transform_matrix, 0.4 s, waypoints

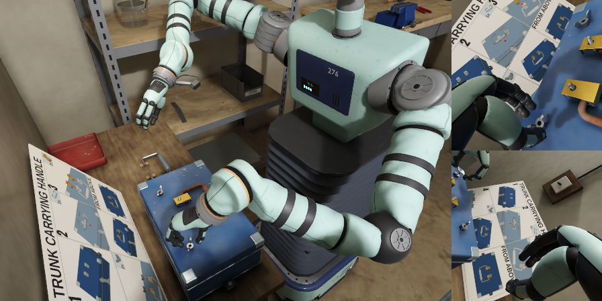R 538 -212 236, 42 3 -91, 74 57 36, 29, tips 13 19 105, 18 60 105, 3 60 105. L 600 104 138, 1 0 -100, -86 51 0, 24, tips 13 -21 104, 20 -58 105, 6 -58 105. Base. Camera 729 442 690, -42 -63 -65, -82 57 -2
right matrix: -0.528 0.737 0.421 0.538 0.820 0.572 0.028 -0.212 -0.220 0.360 -0.907 0.236; gripper: 0.029; thumb: 0.013 0.019 0.105; index: 0.018 0.060 0.105; middle: 0.003 0.060 0.105
left matrix: -0.512 -0.859 0.006 0.600 -0.859 0.512 0.000 0.104 -0.003 -0.005 -1.000 0.138; gripper: 0.024; thumb: 0.013 -0.021 0.104; index: 0.020 -0.058 0.105; middle: 0.006 -0.058 0.105
base: 0.000 0.000 0.000

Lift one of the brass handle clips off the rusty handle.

right thumb: 0.013 0.018 0.105
left matrix: -0.347 -0.938 0.005 0.583 -0.938 0.347 0.001 0.060 -0.003 -0.004 -1.000 0.161; gripper: 0.051; thumb: 0.013 -0.007 0.104; index: 0.020 -0.071 0.105; middle: 0.006 -0.072 0.105
